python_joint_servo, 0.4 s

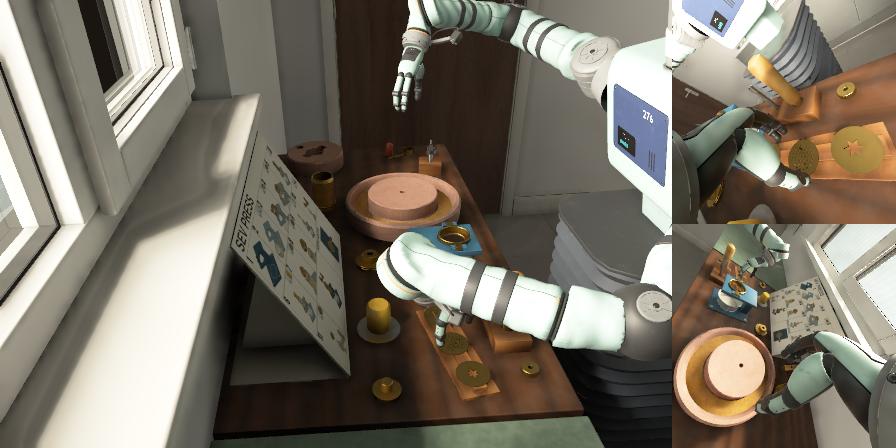R joints 64 92 -34 107 137 -80 2, 489 -291 253, 0 0 -100, 56 83 0, 66, tips 13 0 105, 18 79 106, 4 78 106. L joints 59 51 -37 78 153 -134 -49, 490 241 51, -2 -1 -100, 72 70 -2, 60, tips 13 -3 104, 17 -76 105, 3 -76 105. Torso joints 183. Base. Camera 668 903 661, 0 -86 -52, -100 3 -5
right.servo_j([1.119, 1.598, -0.589, 1.876, 2.392, -1.396, 0.026])
right.gripper.move(0.066)
right.move_thumb(0.013, 0.000, 0.105)
right.move_index(0.018, 0.079, 0.106)
right.move_middle(0.004, 0.078, 0.106)
left.servo_j([1.031, 0.882, -0.643, 1.356, 2.667, -2.346, -0.863])
left.gripper.move(0.060)
left.move_thumb(0.013, -0.003, 0.104)
left.move_index(0.017, -0.076, 0.105)
left.move_middle(0.003, -0.076, 0.105)
torso.move(0.183)
base.move(0.000, 0.000, 0.000)

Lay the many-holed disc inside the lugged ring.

right.gripper.move(0.067)
right.move_thumb(0.013, -0.001, 0.105)
left.servo_j([0.986, 0.838, -0.623, 1.320, 2.585, -2.328, -0.921])
